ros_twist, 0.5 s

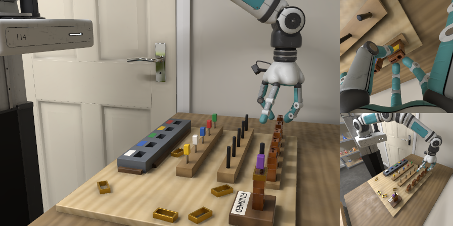R 689 341 89, 0 -1 -100, 99 13 0, 29, tips 0 -23 146, 112 -37 130, 13 18 147, -13 18 147, -112 -37 130. Base. Camera 853 -639 343, -44 86 -25, 89 46 -1

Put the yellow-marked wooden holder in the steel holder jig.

twist: {linear: {x: 0.001, y: 0.001, z: -0.027}, angular: {x: 0.00, y: 0.00, z: 0.00}}
gripper: {position: 0.013}
thumb: {thumb_x: 0.000, thumb_y: 0.013, thumb_z: 0.000}
index: {index_x: 0.000, index_y: 0.000, index_z: 0.000}
middle: {middle_x: -0.008, middle_y: -0.011, middle_z: 0.001}
ring: {ring_x: 0.009, ring_y: -0.011, ring_z: 0.001}
little: {little_x: 0.000, little_y: 0.000, little_z: 0.000}
cmd_vel: {linear: {x: 0.000, y: 0.000}, angular: {z: 0.000}}
